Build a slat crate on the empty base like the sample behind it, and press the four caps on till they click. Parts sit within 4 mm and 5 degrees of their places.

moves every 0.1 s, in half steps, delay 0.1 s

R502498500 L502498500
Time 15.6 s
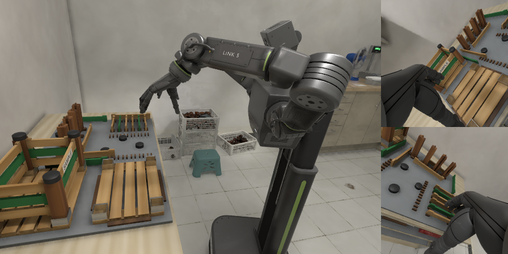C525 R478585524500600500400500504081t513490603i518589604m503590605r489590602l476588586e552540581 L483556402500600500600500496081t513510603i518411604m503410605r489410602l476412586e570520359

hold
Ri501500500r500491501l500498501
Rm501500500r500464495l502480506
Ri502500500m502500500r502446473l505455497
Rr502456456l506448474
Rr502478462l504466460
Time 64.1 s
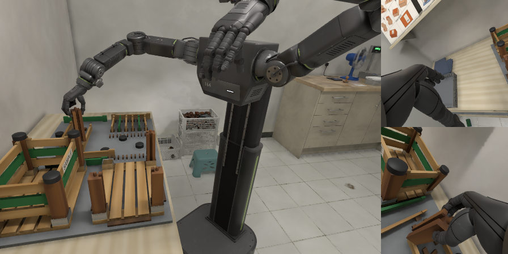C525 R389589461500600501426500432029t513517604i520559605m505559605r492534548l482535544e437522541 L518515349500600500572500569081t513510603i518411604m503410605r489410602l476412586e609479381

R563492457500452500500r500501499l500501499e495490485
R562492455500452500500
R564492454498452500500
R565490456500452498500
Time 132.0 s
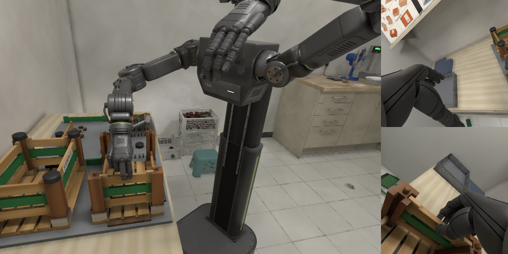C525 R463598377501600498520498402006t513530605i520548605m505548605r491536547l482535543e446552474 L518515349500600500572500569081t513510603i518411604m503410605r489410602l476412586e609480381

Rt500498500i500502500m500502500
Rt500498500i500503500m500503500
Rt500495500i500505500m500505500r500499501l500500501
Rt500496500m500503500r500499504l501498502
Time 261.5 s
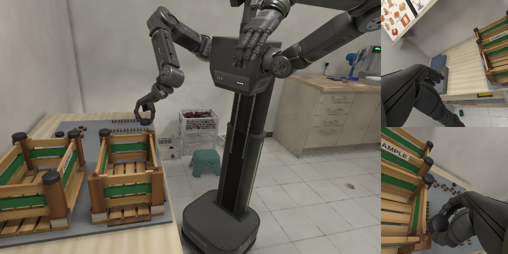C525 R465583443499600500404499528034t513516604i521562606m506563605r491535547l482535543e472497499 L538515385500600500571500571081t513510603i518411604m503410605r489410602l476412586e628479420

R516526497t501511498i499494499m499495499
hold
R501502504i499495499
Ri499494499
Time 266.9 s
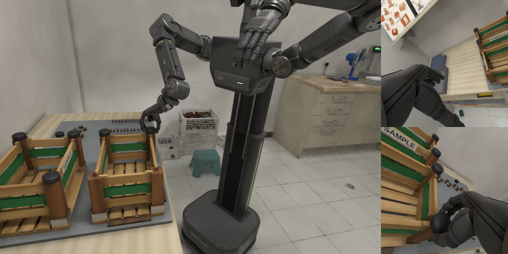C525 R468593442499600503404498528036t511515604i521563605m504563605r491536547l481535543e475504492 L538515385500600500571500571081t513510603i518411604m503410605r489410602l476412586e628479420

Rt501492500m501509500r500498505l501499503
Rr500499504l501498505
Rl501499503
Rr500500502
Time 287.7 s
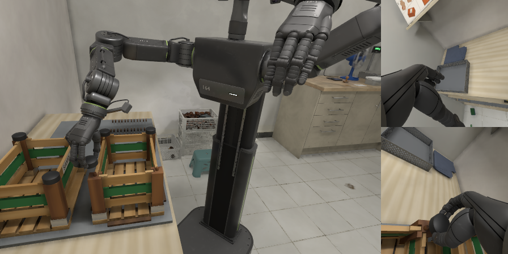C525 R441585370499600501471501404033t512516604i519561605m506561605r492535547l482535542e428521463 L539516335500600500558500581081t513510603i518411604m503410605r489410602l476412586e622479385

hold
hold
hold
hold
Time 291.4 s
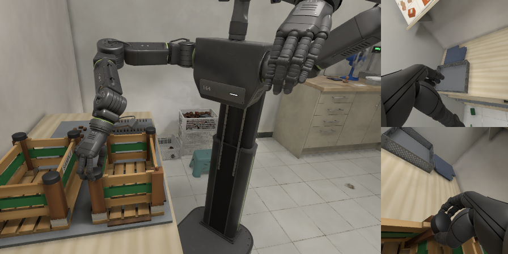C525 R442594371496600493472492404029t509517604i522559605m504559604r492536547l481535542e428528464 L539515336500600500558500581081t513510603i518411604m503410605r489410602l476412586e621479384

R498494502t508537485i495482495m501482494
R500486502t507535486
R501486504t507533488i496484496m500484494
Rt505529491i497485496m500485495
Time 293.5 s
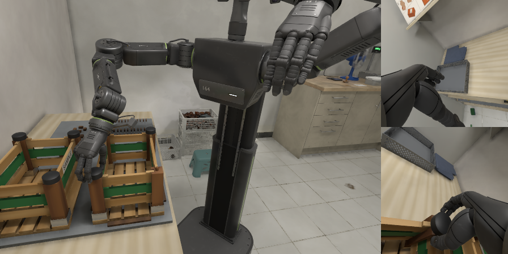C525 R442594371497600494472494404048t512509604i520568606m505572605r491534551l481534545e427528465 L539515336500600500558500581081t513510603i518411604m503410605r489410602l476412586e622479385

R500454502m500501500r501500504l501499503
R502432522500492500500e491458526
R503426556500482500500
R505442597502470498500l500500501
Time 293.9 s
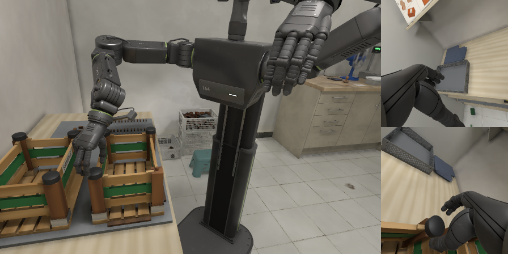C525 R442587373497600494474494404055t512506604i520573606m505573605r492534555l482533549e427525466 L538515335500600500558500581081t513510603i518411604m503410605r489410602l476412586e622479385

R505466626502462498500l500500501
R504486642504456497500
R505496648504454499500e489496639
R505498648504454499500
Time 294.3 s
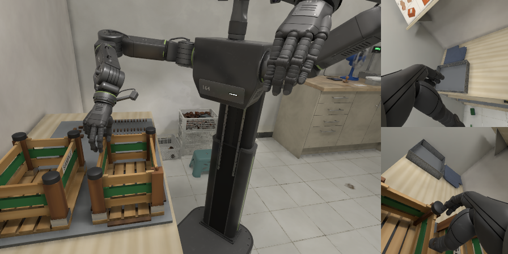C525 R443581393499600495495495400055t512505604i520573606m505573605r492534555l482533550e422520485 L539515336500600500558500581081t513510603i518411604m503410605r489410602l476412586e622479385

R507500647504454499500
R509502647504456499500
R509508647504458499500
R509518645504462499500
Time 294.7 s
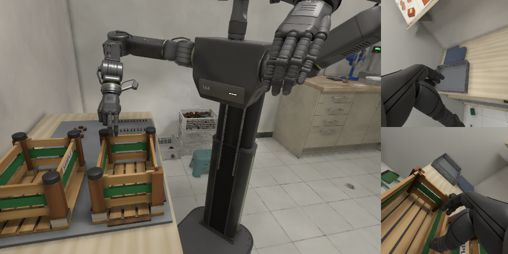C525 R444581417499600496521496402055t512505604i520573606m505573605r492534555l482533550e424522510 L538515336500600500558500581081t513510603i518411604m503410605r489410602l476412586e622479385

R509530643504468499500
R508542639506476499500
R507554635504484499500
R508568631504494499500e583534608
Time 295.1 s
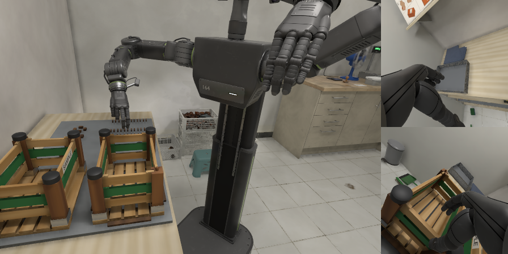C525 R445586440500600497537498407055t512505604i520573606m505573605r492534555l482533550e432528533 L538515336500600500558500581081t513510603i518411604m503410605r489410602l476412586e622479385

R507580623504502499500
R507590615504508499500
R508598609504512501500e565498560
R507602605504516501500e550478547
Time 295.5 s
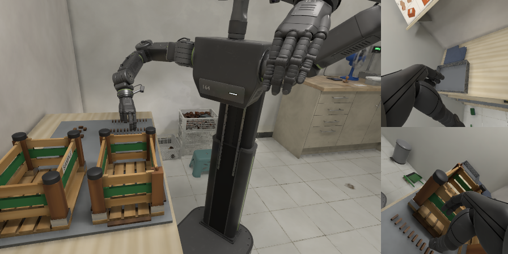C525 R446600461500600498536498407055t512505604i520573606m505573605r492534555l482533550e446533550 L538515336500600500558500581081t513510603i518411604m503410605r489410602l476412586e622479384

R507602605504518501500e532466528
R505598593502516502500e508464509
R503590575502514502500e486472491
R502568549e476484480
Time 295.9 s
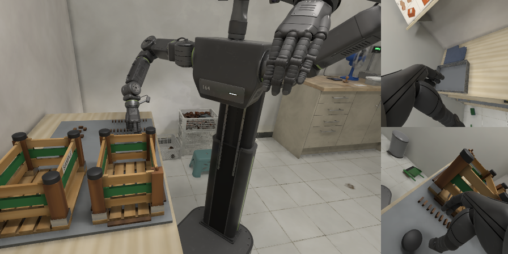C525 R447617477500600500527500404055t512505604i520573606m505573605r492534555l482533550e453528556 L538515336500600500558500581081t513510603i518411604m503410605r489410602l476412586e621479384

R501540526
hold
R501504504
hold
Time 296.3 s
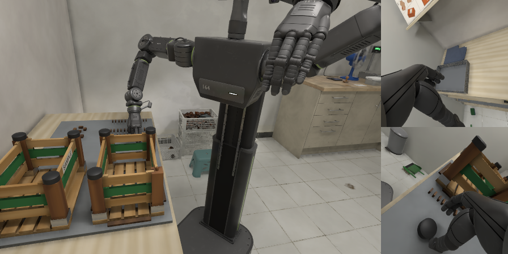C525 R447624481500600500524501403055t512505604i520573606m505573605r492534555l482533550e450526553 L538515336500600500558500581081t513510603i518411604m503410605r489410602l476412586e621478384

hold
R505510503500502500500
R509522506
R509534506e475508478
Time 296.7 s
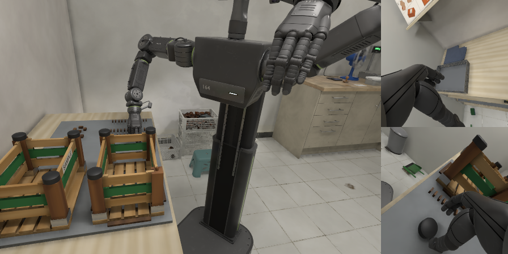C525 R447625482500600501524501403055t512505604i520573606m505573605r492534555l482533550e449527553 L538515336500600500558500581081t513510603i518411604m503410605r489410602l476412586e621479384

R505538505t500504500i500498500m500497500e472508475
R503536504t500509500i500493500m500492500e474512475
R500530502t500512500i500489500m500488500e485514485
Rt500502500i500499500m500498500e490510490
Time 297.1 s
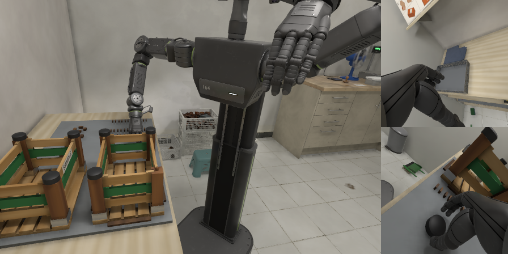C525 R448631482500600501524501403046t512511604i520569606m505568605r492534555l482533550e445528549 L538515336500600500558500581081t513510603i518411604m503410605r489410602l476412586e621479384

R502508502t501506500i500498500m500498500
Rt501511498i499496499m500496499r499500497l501500498
Rt501517497i499491499m500492498
Rt501513497
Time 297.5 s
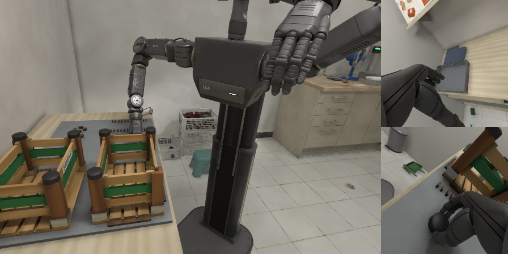C525 R448633482500600501524501403035t513517604i520565605m505564605r492534554l482533549e444529548 L538515336500600500558500581081t513510603i518411604m503410605r489410602l476412586e621479384

Rt501513497i500492499m500492498r500500498l501500498
Rr500500498
Rr500500498l500500498
R504500499r500500498l500500498
hold
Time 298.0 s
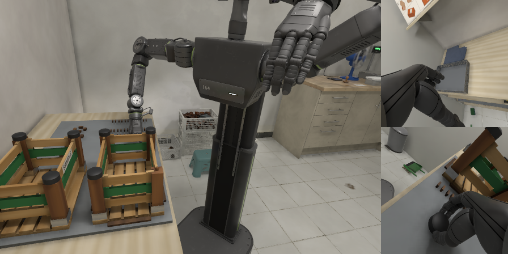C525 R448633482500600501524501403034t513518604i521564605m505564605r491534551l482533546e444529548 L538515336500600500558500581081t513510603i518411604m503410605r489410602l476412586e621479384

Rr500501498l500501498
hold
hold
R502468500500502498500t501514497r500501498l500501499
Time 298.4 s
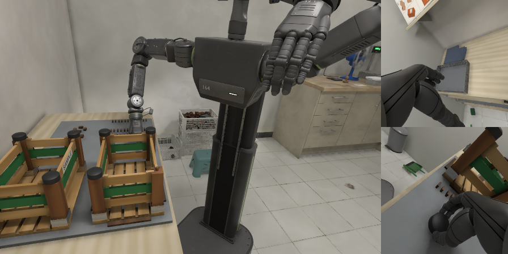C525 R448633482500600501524501403034t513517604i521564605m505563605r492535549l482534544e444529548 L538515336500600500558500581081t513510603i518411604m503410605r489410602l476412586e621479384

R503438493
R505404474505502495500
R509388451511502494500
R510384429516506491500
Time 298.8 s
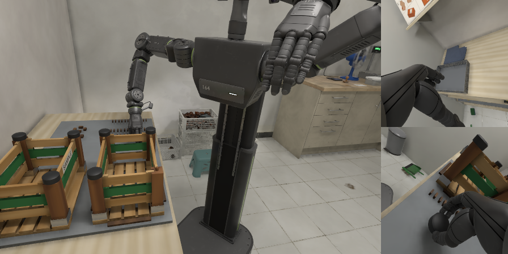C525 R448622480502600502523501403034t513517604i521564605m505563605r492536547l482534543e446525550 L538515336500600500558500581081t513510603i518411604m503410605r489410602l476412586e621479384

R511386414520508490500
R512390406522510487500
R513392402520510488500
R516398397518514488500
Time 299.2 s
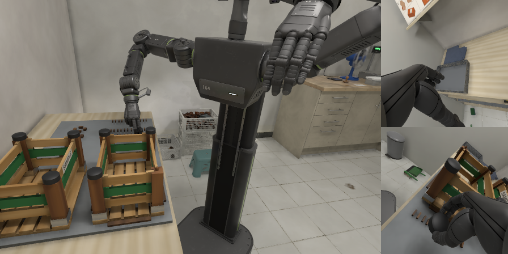C525 R450603466509599513519511402034t513517604i521564605m505563605r492536547l482534543e444522548 L538515336500600500558500581081t513510603i518411604m503410605r489410602l476412586e621479384

R521404394514518491500
R528414388511524492500
R536424385507528494500
R543440379502534498500
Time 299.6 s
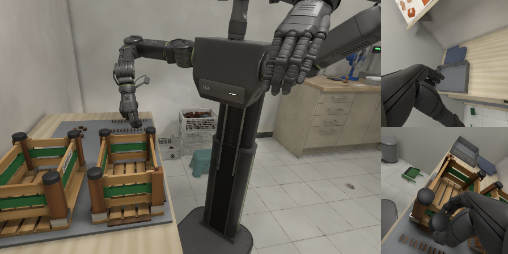C525 R454588448516597520510519402034t513517604i521564605m505563605r492536547l482534543e434527536 L538515336500600500558500581081t513510603i518411604m503410605r489410602l476412586e621479384

R549454378498540502500e446522362
R553472379493544507500e455518356
R556484385490544510500
R555494391488544513500
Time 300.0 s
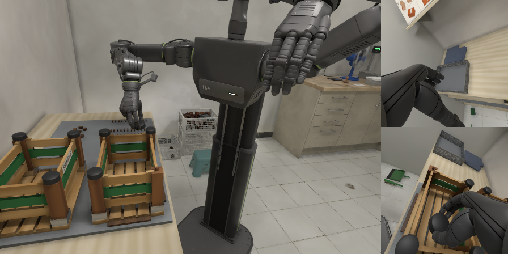C525 R461580427518597516487519403034t513517604i521564605m505563605r492536547l482534543e425531514 L538515336500600500558500581081t513510603i518411604m503410605r489410602l476412586e622479385

R556496393489544515500e494512338
R556500395491546514500e506488329
R558500394491546516500e523460320
R556502395493546518500e541436318 Le498500498
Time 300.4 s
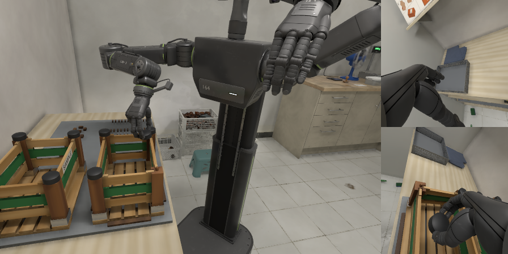C525 R470580408514599507462512408034t513517604i521564605m505563605r492536547l482534543e422533487 L538515336500600500558500581081t513510603i518411604m503410605r489410602l476412586e622479385

R556502395495544517500e565410319
R554504395496544519500e589394327
R551508400496544519500e611396341
R538530427497534515500e600426380
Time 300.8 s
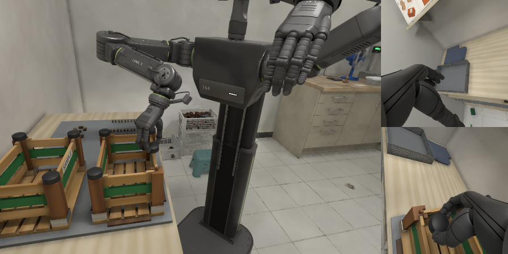C525 R479581390505600503439505421034t513517604i521564605m505563605r492536547l482534543e431520457 L538515336500600500558500581081t513510603i518411604m503410605r489410602l476412586e622479385

R524550456498522509500e577460419
R509546484e543484459
Re521494482
R498508502
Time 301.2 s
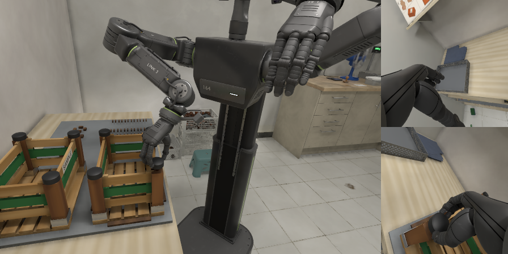C525 R483587381500600502429501430034t513517604i521564605m505563605r492536547l482534543e446510440 L539515335500600500558500581081t513510603i518411604m503410605r489410602l476412586e622479385

hold
hold
hold
R501496506494500499500e498494502
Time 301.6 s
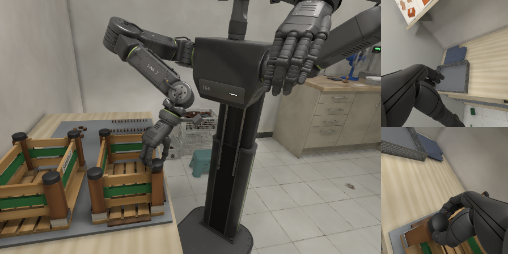C525 R483588381500600501429501430034t513517604i521564605m505563605r492536547l482534543e446510440 L539515336500600500558500581081t513510603i518411604m503410605r489410602l476412586e622479385

R502494510489500498500e499488504
R502498510489500498500e504484501
R502504508e506486499
R501510504e509494494
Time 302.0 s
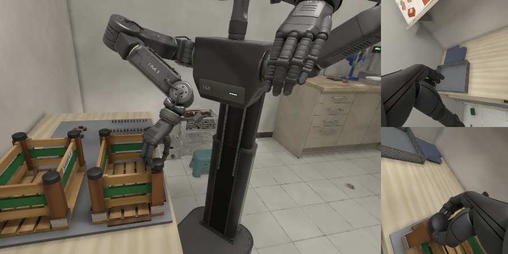C525 R484588382501600496429498430034t513517604i521564605m505563605r492536547l482534543e446508440 L539515336500600500558500581081t513510603i518411604m503410605r489410602l476412586e622479385

R500512502
R498512502
R499510504
hold
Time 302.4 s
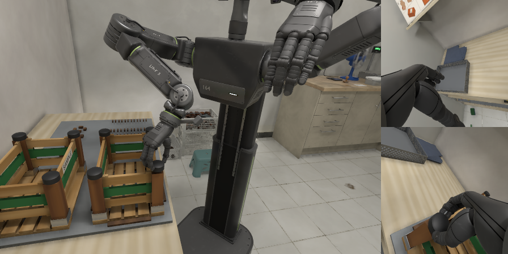C525 R484590382501600496429498430034t513517604i521564605m505563605r492536547l482534543e447508439 L539515335500600500558500581081t513510603i518411604m503410605r489410602l476412586e622479385

hold
hold
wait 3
R496498503
R497498505
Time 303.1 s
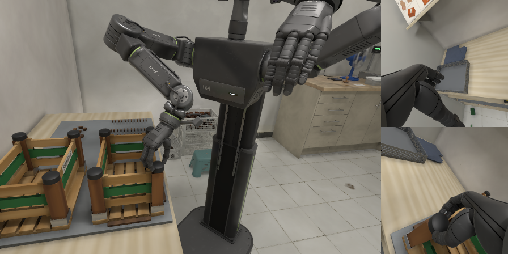C525 R484591382501600496429498430034t513517604i521564605m505563605r492536547l482534543e447508439 L539515336500600500558500581081t513510603i518411604m503410605r489410602l476412586e622479385

hold
Ri498493499l500501500
hold
hold
